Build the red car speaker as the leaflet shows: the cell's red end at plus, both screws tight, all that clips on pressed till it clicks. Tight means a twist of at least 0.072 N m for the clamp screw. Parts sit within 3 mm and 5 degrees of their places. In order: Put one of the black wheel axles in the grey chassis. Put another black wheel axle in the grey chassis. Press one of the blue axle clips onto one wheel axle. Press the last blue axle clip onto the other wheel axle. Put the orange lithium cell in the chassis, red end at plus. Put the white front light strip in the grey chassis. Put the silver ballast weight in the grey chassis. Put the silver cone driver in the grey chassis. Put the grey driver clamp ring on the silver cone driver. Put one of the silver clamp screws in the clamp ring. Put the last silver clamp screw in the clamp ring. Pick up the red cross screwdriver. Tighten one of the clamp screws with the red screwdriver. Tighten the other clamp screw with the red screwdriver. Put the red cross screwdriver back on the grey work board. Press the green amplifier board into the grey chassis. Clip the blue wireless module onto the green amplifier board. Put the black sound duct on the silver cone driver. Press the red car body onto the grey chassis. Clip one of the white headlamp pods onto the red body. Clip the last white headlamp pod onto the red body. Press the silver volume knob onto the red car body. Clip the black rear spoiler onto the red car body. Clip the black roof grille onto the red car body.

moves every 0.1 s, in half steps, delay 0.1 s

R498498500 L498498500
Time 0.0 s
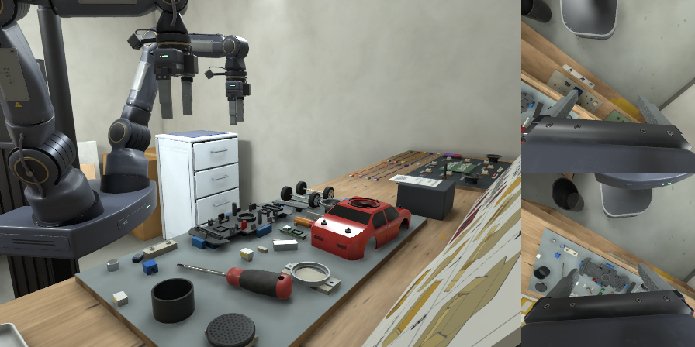C514 R455511432500600500512500599110e379455414 L480523528500600500512500599110e409456562

B502501496
B508502486
B517504473
B525505460
B532507448
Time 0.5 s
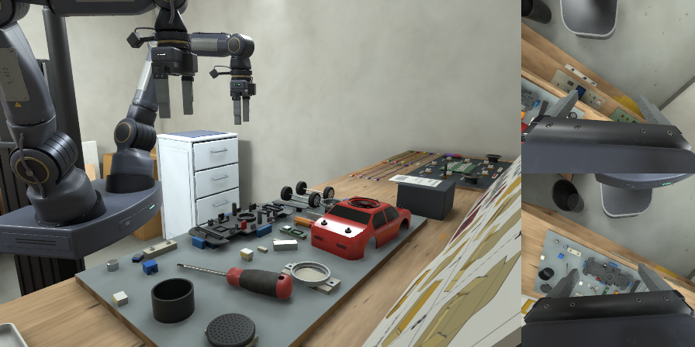C514 R456511427500600500518500598110e379455414 L486522522500600500518500598110e416456560

B538508438
B542508431
B544508428
B546508425
B545508426
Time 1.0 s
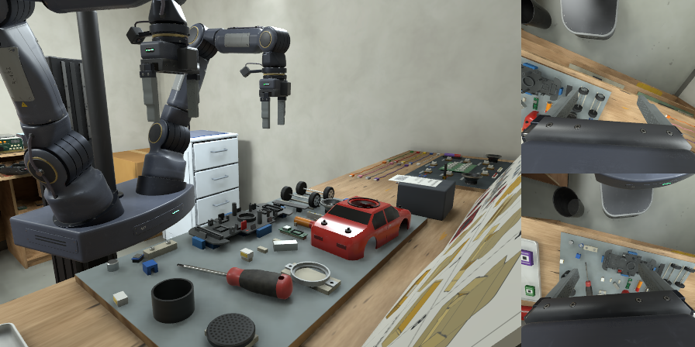C514 R459511406500600500542500591110e381455413 L511523491500600500542500591110e451456546

B543508429
B538508437
B533507446
B526506457
B518504470
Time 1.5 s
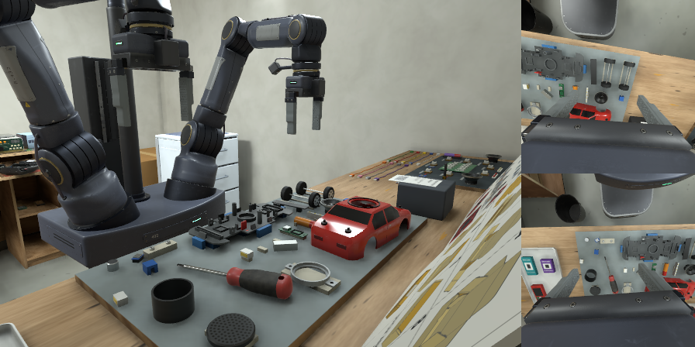C514 R457511386500600500562500579110e382455411 L528523456500600500562500579110e483456523

B510502483
hold
hold
hold
hold
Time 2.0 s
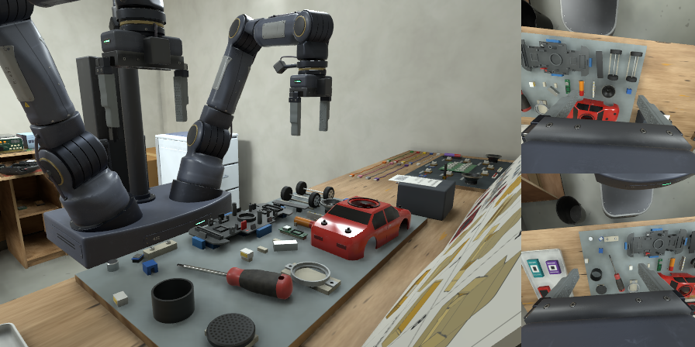C514 R456511383500600500565500576110e382455411 L529522449500600500565500576110e489456516

hold
hold
hold
R494520494500502500460 L494524508500500500460
R489546484500504500460 L489552519500500500460
R485574475500508500460 L485584531500500500460
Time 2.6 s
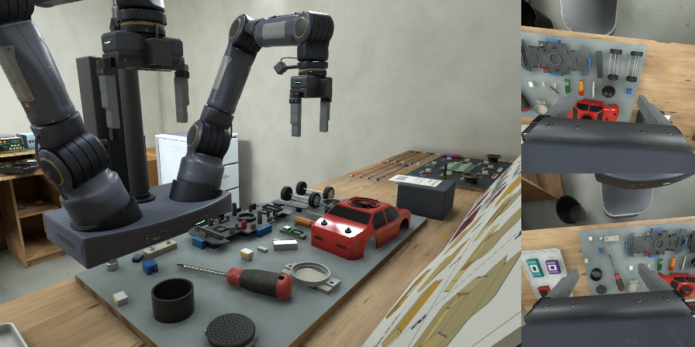C514 R456512382500600500565500576110e383455410 L529525450500600500565500576110e489456517

R483590469500510500500 L484602539500502500460
R480606463500512500460 L484614539500502500460
R480608463498512498460 L485606531498502498460
R478606461498512498460 L489586521500500500460
R480596463500510500473 L494558510500500500472
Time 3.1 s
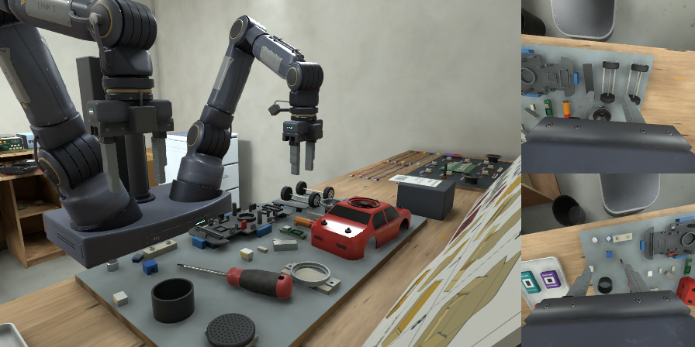C514 R451537374500600500572500569055e385456408 L525551458500600500566500575044e490457519

R485574473500508500500 L500530502
R489550484 L500510500
R494524494
R498506498
R498498500
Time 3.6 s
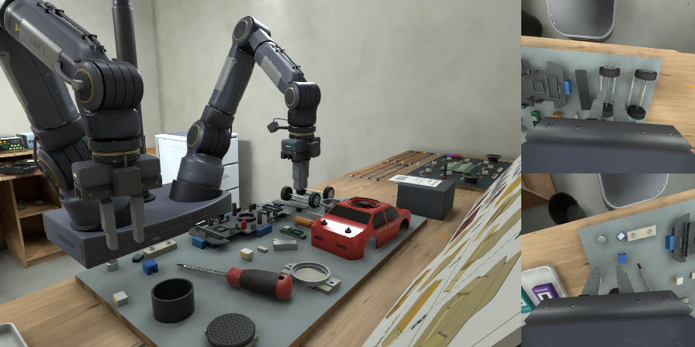C514 R448555367500600500576500565028e389458402 L525560459500600500566500575016e492458516

R498498500500502500500
R498498502
hold
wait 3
R498496502 L498498502
hold
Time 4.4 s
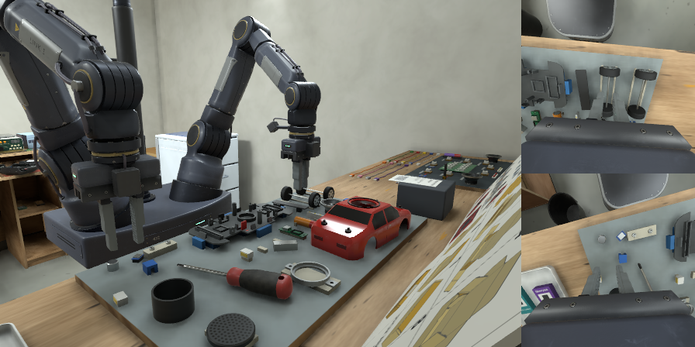C514 R448555367500600500576500564028e389458402 L525560459500600500566500575016e492458516

hold
hold
L498514500
L498530500
L498532502
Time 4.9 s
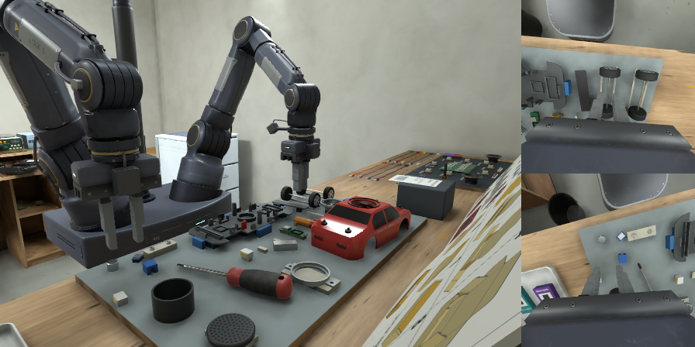C514 R448555367500600500576500564028e389458403 L525562459500600500566500575016e493458516

L498522500
L498510500
hold
L500500502
L500500502500500500484
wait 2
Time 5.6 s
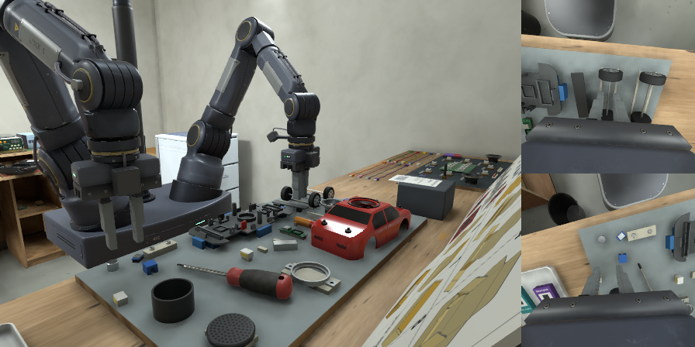C514 R448555367500600500576500564028e389458403 L525566459500600500566500575016e495459513

hold
hold
hold
hold
hold
L498474502
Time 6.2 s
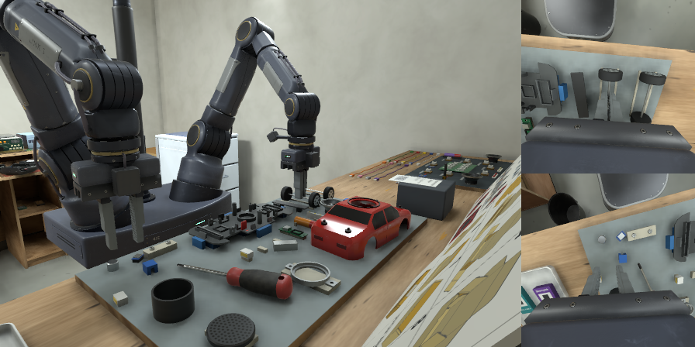C514 R448555367500600500576500564028e389458403 L525566459500600500566500575002e495459513

L498446502
L494426494
L485422485
L466444462
L445468436
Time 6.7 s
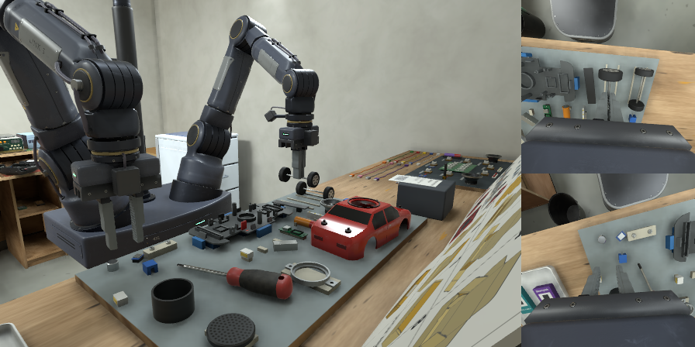C514 R448555367500600500576500564028e389458403 L523551457500600500566500575002e490457518

L428488415
L420492406
L417496402
L420498406
L417500404
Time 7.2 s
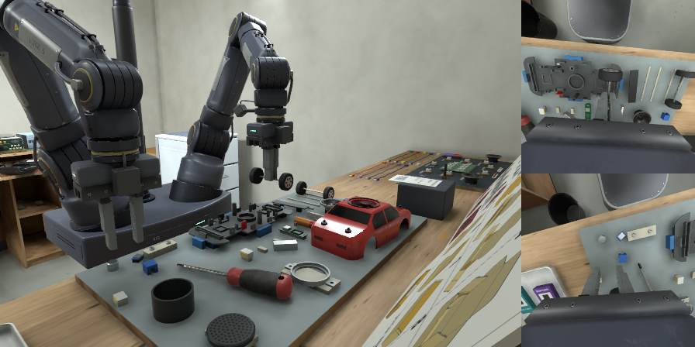C514 R448555367500600500576500564028e389458403 L503548434500600501566499575002e490457506

L418500406
L422502410
L428510417
L447532440
L468552467
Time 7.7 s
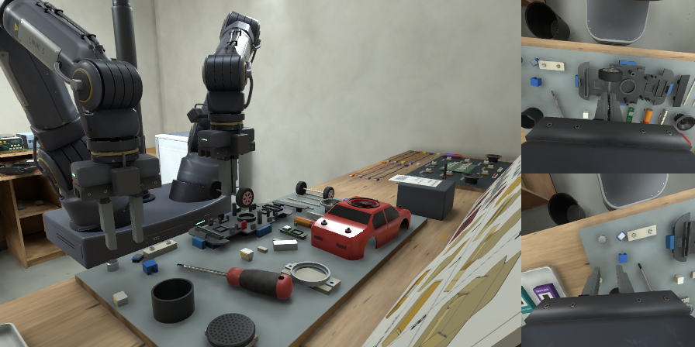C514 R447555367500600500576500564028e389458403 L482550410500600501566499575002e486461484

L487556489
L496548500
L500528504
hold
L500500502
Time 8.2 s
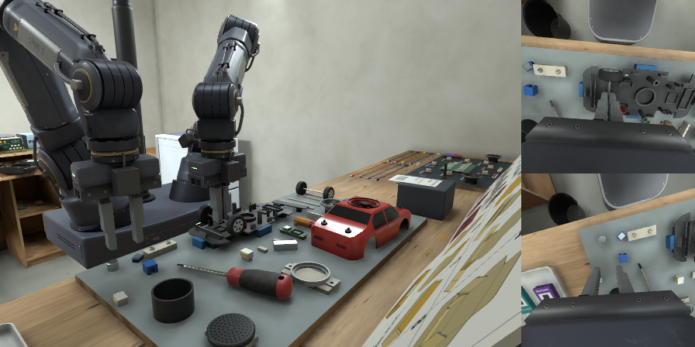C514 R448555367500600500576500564028e389458403 L479561407500600500566500575002e485465475

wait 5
L502498504
hold
hold
hold
L500500502
L500504502
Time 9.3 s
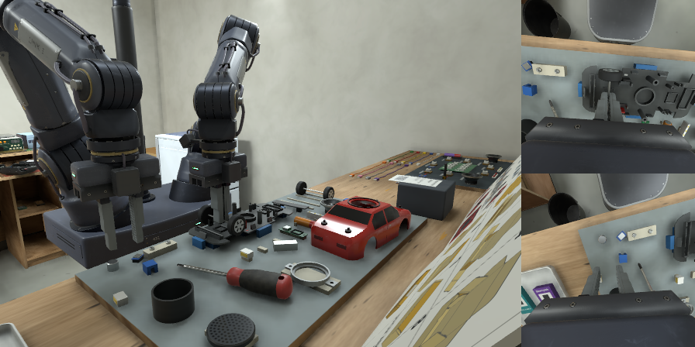C514 R448555367500600500576500564028e389458403 L479561407500600500566500575002e485465475

L500506504
L500506504
L500506502
L500506502
L500508502
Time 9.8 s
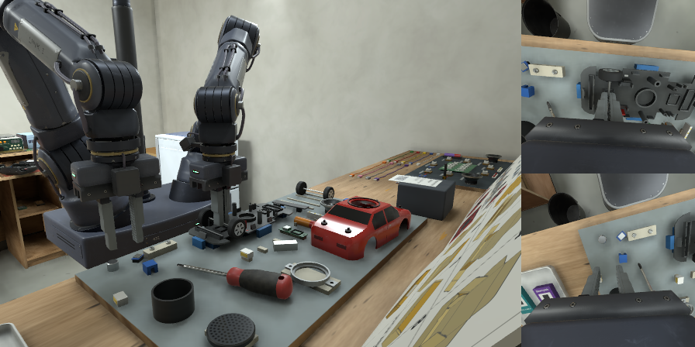C514 R448555367500600500576500564028e389458403 L479563407500600500566500575002e486465475

L500508502
L500506502
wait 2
L498500502500500500514
L498500502500500500510
hold
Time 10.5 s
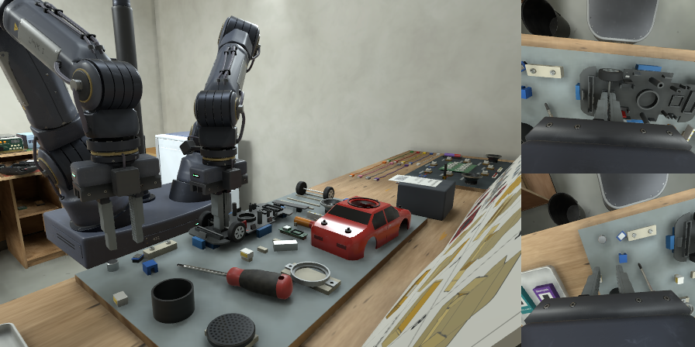C514 R448555367500600500576500564028e389458403 L479565407500600500566500575002e486466474

hold
L500494504
L500474502
L502452504
L515440517
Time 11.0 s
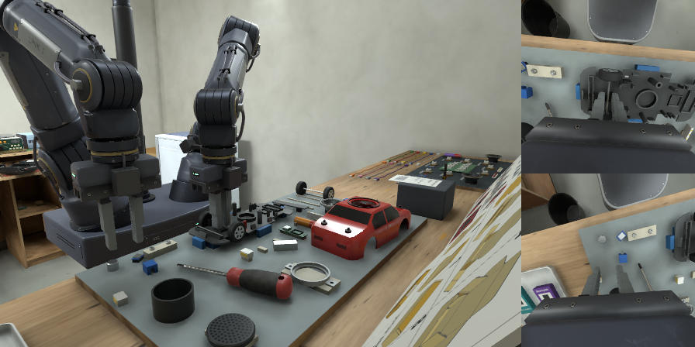C514 R448555367500600500576500564028e389458403 L479563407500600500566500575012e485465475

L530442537
L549460562
L566482581500500500504
L576494593
L579496596
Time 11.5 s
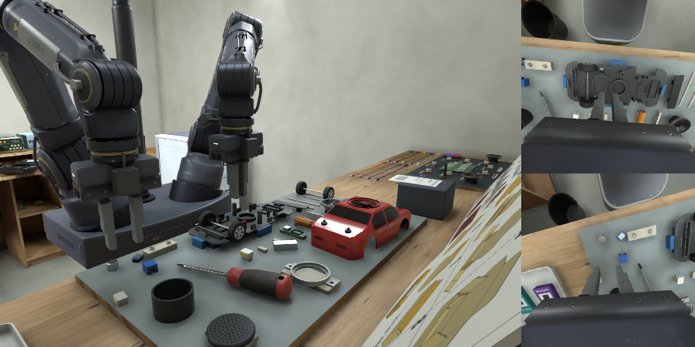C514 R447555367500600500576500564028e389458403 L490552419500600500566500575012e488460490

L577496597
L579496600
L577496597
L576494595
L578494594
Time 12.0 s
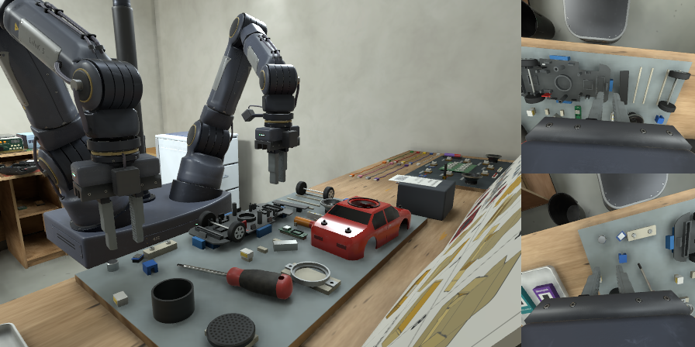C514 R448555367500600500576500564028e389458403 L511551444500600500566501575016e490457511

L578494594
L572496591
L566500585500498498500
L547518560
L530538537
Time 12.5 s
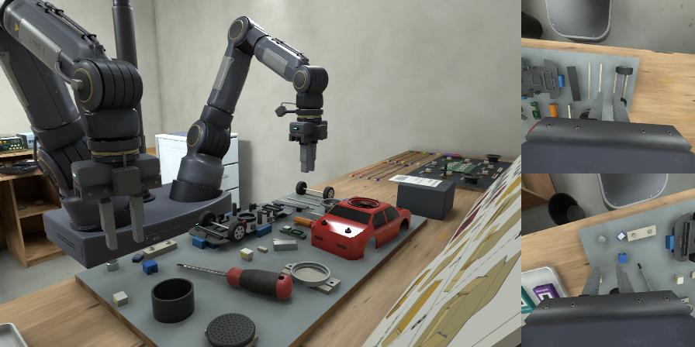C514 R448555367500600500576500564028e389458403 L532550468500600499566501575016e488456523

L513544515
L502536504
L498518500
L498506500
L500500500
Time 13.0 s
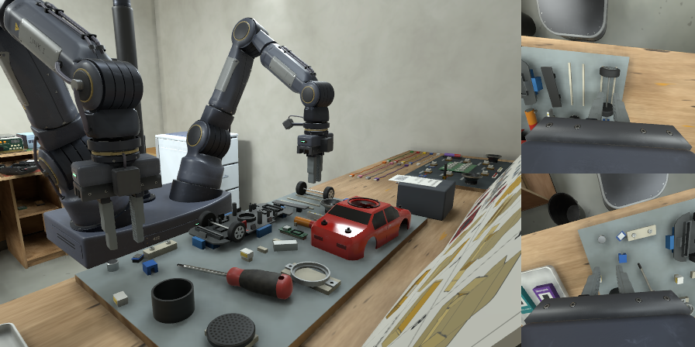C514 R448555367500600500576500564028e389458403 L536559473500600500565500576016e491458521

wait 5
L498500500
hold
hold
L498498500
hold
L498502500
L498516500
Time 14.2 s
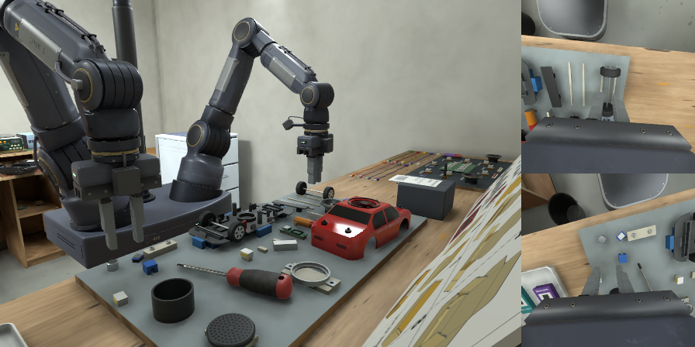C514 R448555367500600500576500564028e389458403 L536559472500600500565500576016e492458521

L500528502
L500528502
L500520502
L498510502
L498504502
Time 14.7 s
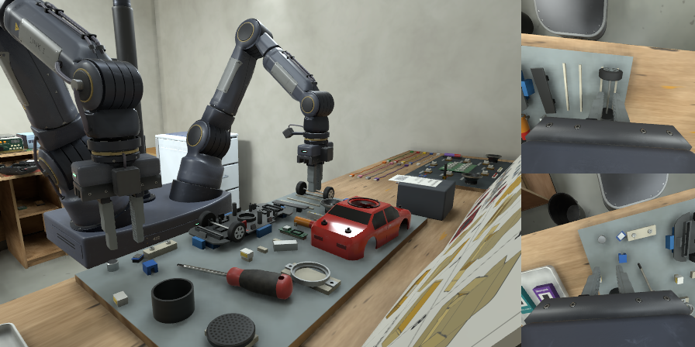C514 R448555367500600500576500564028e389458403 L536565472500600500565500576016e494459519

hold
hold
L498498500500500500484
hold
hold
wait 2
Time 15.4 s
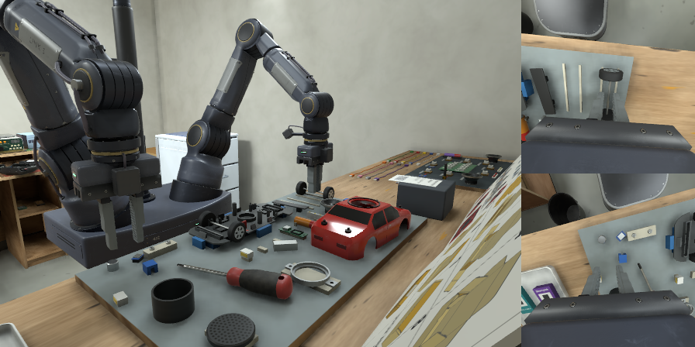C514 R448555367500600500576500564028e389458403 L536566472500600500565500576008e495459519

hold
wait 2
L500476500
L500450500
L494428496
L485422487
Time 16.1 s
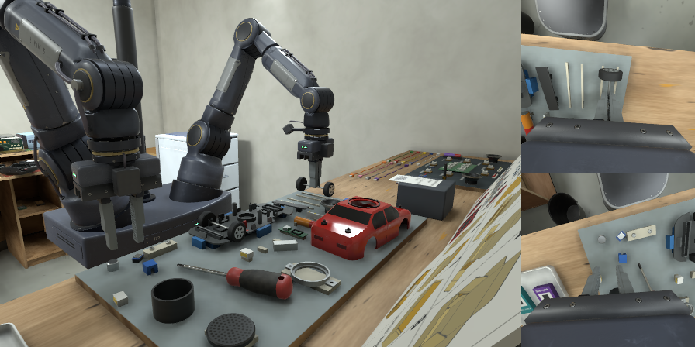C514 R448555367500600500576500564028e389458403 L536561472500600500565500576002e492458520

L468440463
L449466440
L432486423
L422494414
L418496408
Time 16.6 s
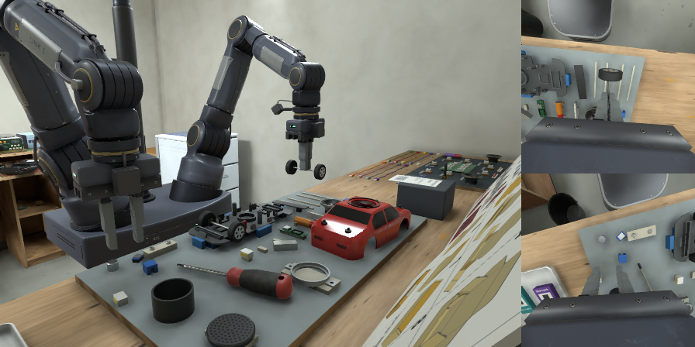C514 R448555367500600500576500564028e389458403 L526548461500600500565500576002e488456521

L418500408
L424504413
L432512421
L449534442
L466554464
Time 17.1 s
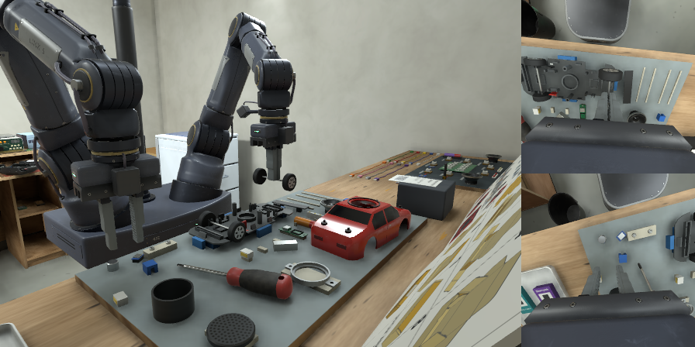C514 R448555367500600500576500564028e389458403 L505549437500600500565499576002e490457506

L485558485
L498546498498502500500
L500524504
hold
L500498500
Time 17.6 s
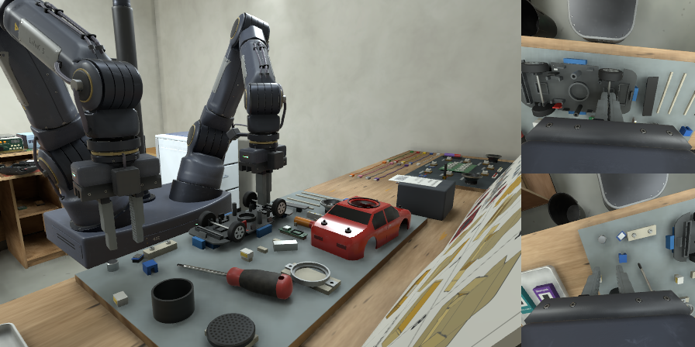C514 R448555367500600500576500564028e389458403 L501561432500600500566500575002e492459497

hold
hold
hold
L500500502
L500504502
L500508502
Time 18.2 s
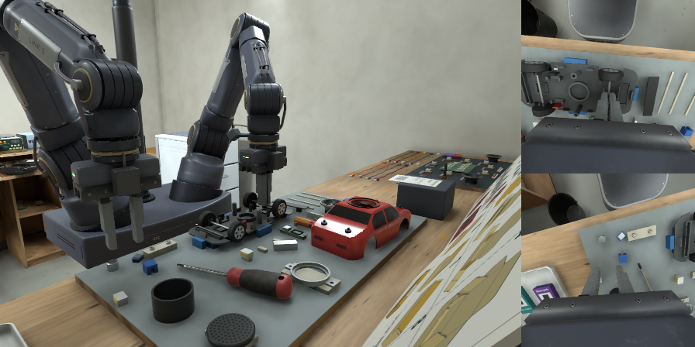C514 R448555367500600500576500564028e389458403 L501561432500600500566500575002e492459497

L498506502
L498506504
L498506504
L500506502
L500506502
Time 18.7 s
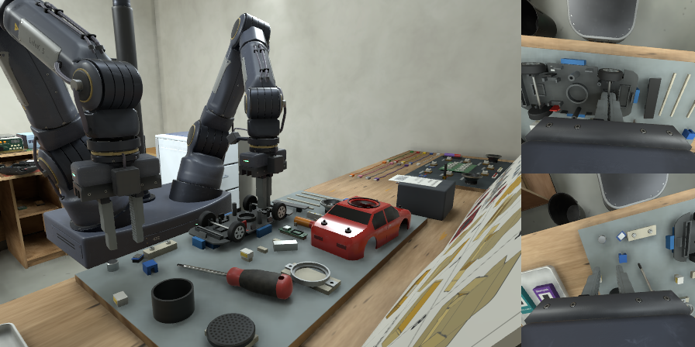C514 R448555367500600500576500564028e389458403 L501564432500600500566500575002e492460496

L500504502
hold
hold
L500498502500500500514
L500498502500500500510
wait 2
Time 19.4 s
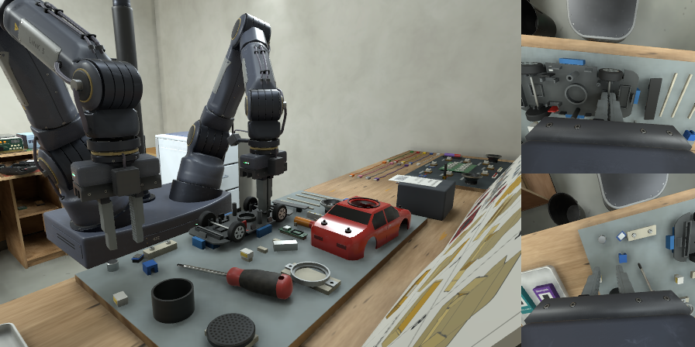C514 R448555367500600500576500564028e389458403 L501564432500600500566500575003e493460496

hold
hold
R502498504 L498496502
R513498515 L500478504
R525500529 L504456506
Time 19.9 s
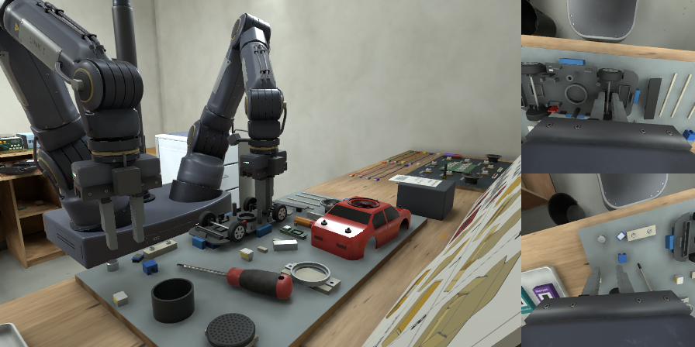C514 R448555367500600500577500564028e389458403 L501564432500600500566500575012e493460496

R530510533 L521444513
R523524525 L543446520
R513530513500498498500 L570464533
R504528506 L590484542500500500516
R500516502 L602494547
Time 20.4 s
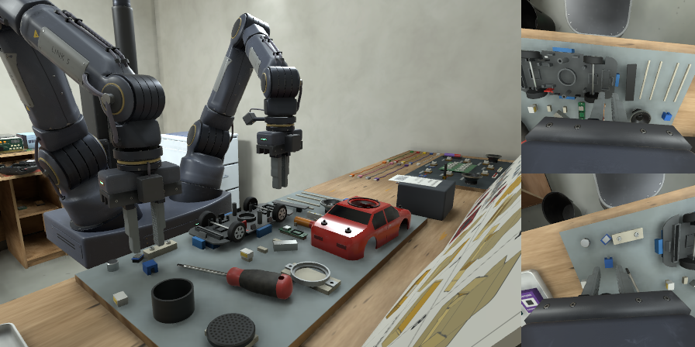C514 R454560373500600500576500565028e394458401 L513552437500600499566500575012e492458504

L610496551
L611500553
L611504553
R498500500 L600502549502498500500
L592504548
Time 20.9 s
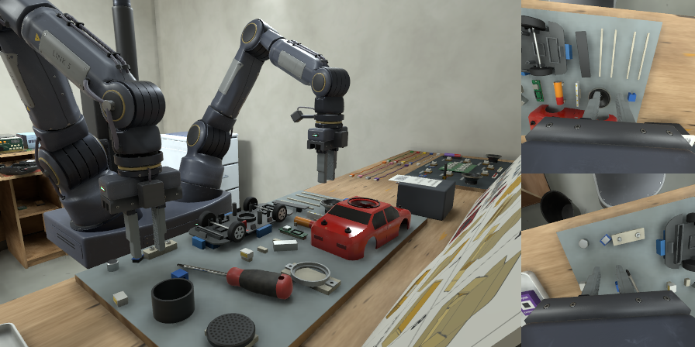C514 R454561373501600500576499565028e394459400 L542552450499600500566501575028e499461508

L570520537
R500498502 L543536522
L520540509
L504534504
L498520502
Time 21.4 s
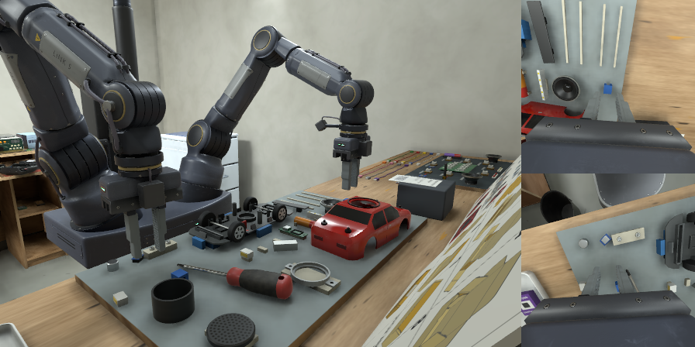C514 R454562373501600500576499565028e395459400 L556560457499600500565500576028e506466507

hold
hold
hold
R514490493500494500500
R533478484500486500500
R551470476500478500500
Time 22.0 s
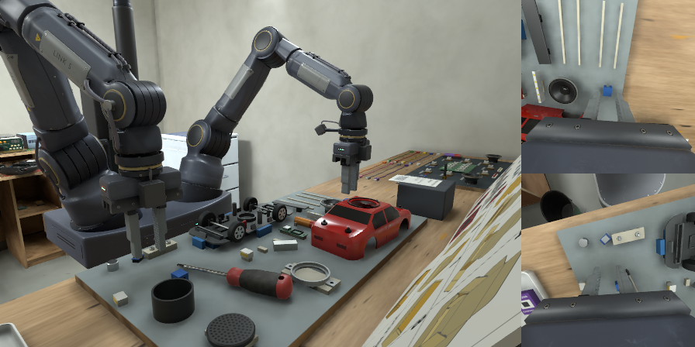C514 R455561372501600500575499566028e395459400 L556561457500600500565500576028e507467506

R559470471498472500500
R547490476498480500500
R531512485500490500500
R514524493
R502526498
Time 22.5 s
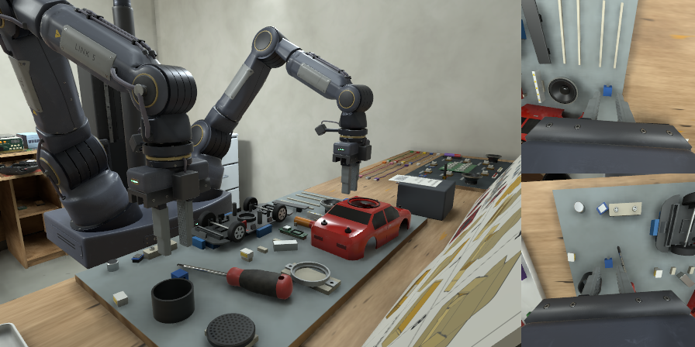C514 R468557366500600500562500578028e404463395 L556561457500600500565500576028e507467506

R498518500
hold
hold
hold
hold
R496518502
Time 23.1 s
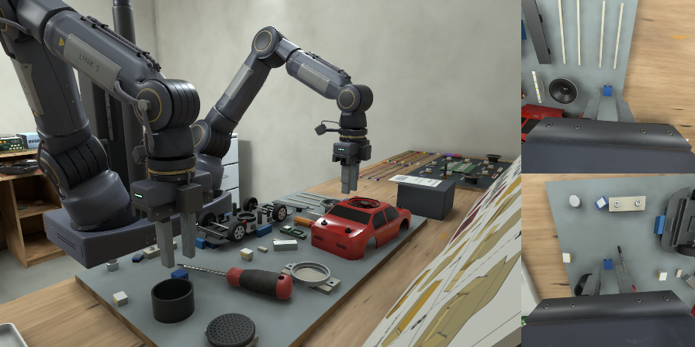C514 R468561366500600500562500578028e406464394 L556561457500600500565500576028e507467506

R496536504
R496536502
R498522502
R498510502
R498504502
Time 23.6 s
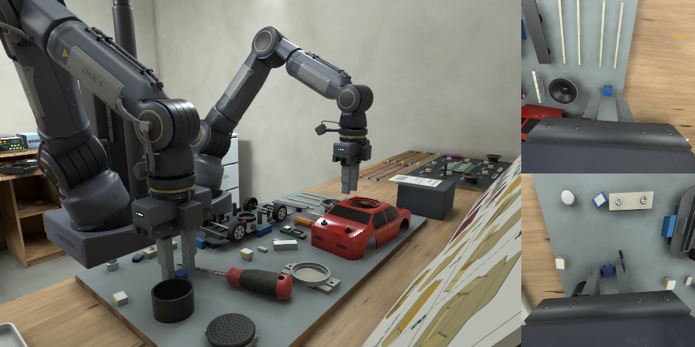C514 R468568366500600500562500578028e408465392 L556561457500600500565500576028e507467506

hold
hold
R498498500500500500472
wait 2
R500498502
hold
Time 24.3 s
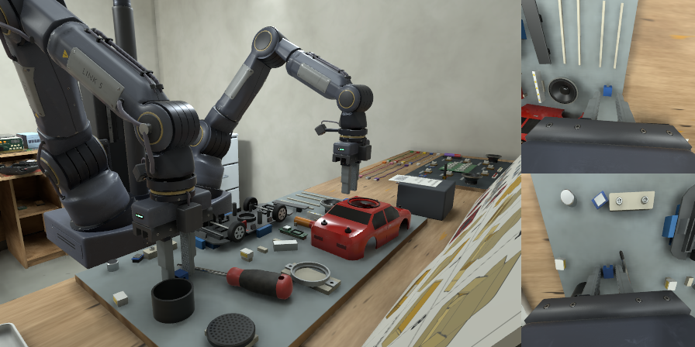C514 R468569366500600500562500578020e408465392 L556561457500600500565500576028e507467506

hold
hold
hold
R498476502
R500448502
R503428512
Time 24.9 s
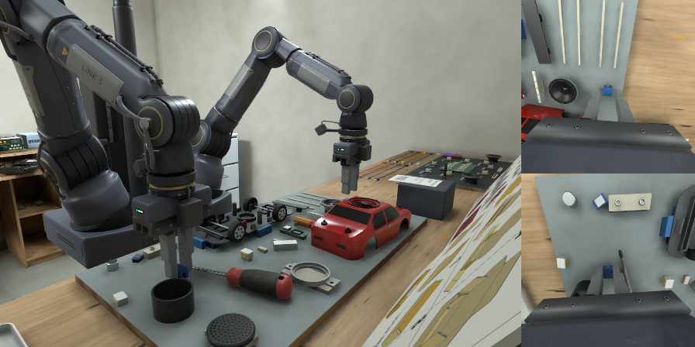C514 R468565366500600500562500578017e407465392 L556561457500600500565500576028e507467506

R505422524
R510440552500502500500
R518466581500504500500
R525488605500504500500
R529496617500504500500
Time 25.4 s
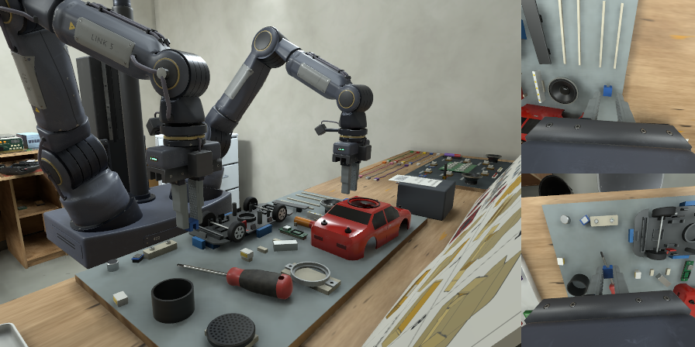C514 R471551379500600500564500577017e402460400 L556561457500600500565500576028e507467506

R527502617500504500500
R525506607500504500500
R518522579
R512540551
R505542524
